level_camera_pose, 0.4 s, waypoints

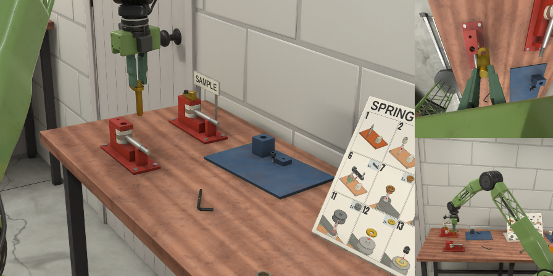R -168 487 1594, 1 100 0, 76 -1 66, 17. Base. Camera 666, 0 36 93, 100 0 0
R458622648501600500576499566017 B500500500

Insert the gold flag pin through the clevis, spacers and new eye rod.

R448625649500600500573499569009
